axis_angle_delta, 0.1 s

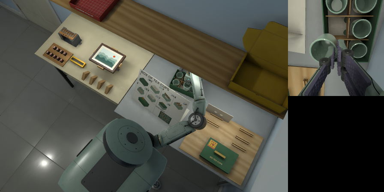R 785 70 161, -2 1 -100, 98 21 -2, 3. Base. Camera 58 -269 1763, 25 30 -92, 65 -76 -7

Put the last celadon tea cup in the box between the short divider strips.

position: 1.5 2.9 -0.1; rotation: -0.42 -0.91 0.07 1.1; gripper: 0.0
base: 0.0 0.0 0.0
